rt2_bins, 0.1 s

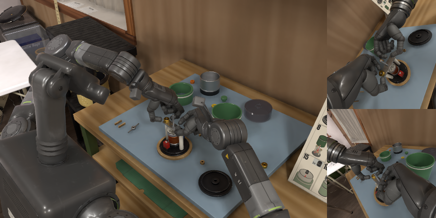R 433 -20 119, -38 73 -57, 89 46 0, 4, tips 18 33 106, 18 60 108, 7 44 74, -10 40 66, -21 39 59. L 440 36 108, 0 0 -100, -84 55 0, 12, tips 17 -28 106, 17 -66 108, 6 -43 73, -10 -41 64, -22 -40 58. Base. Camera -84 -587 745, 52 62 -59, 74 -67 -6

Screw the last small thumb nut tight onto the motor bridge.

0 130 125 132 119 126 124 220 128 128 128 128 128 128 128 128 128 128 128 128 128 128 128 128 128 132 124 131 129 243 128 128 128 128 128 128 128 128 129 128 128 128 128 128 128 128 128 128
